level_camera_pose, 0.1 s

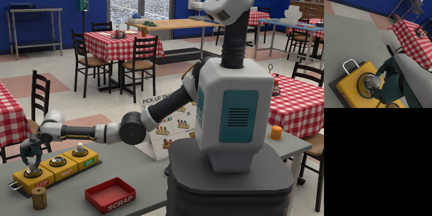R -488 755 1255, 0 100 0, -95 0 31, 16, tips 14 26 124, 15 69 125, 6 45 69, -10 41 62, -21 41 56. Base. Camera 854, 2 37 93, 100 -4 0
R378689564500600500405500531016t500500500i500500500m500500500r500500500l500500500 B500500500

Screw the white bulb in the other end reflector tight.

R378689564500600500405500531013t487503500i512497500
